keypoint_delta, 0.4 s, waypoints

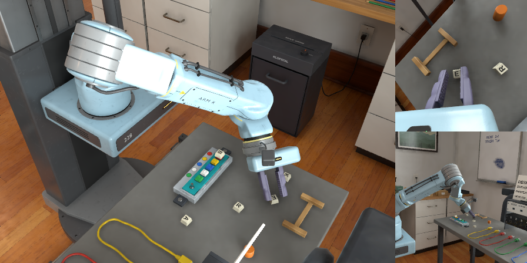R 150 687 528, 21 71 -67, -95 1 -30, 24. Camera 1529, 0 69 72, 100 0 0

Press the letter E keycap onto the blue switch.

R500500500484500495516500505
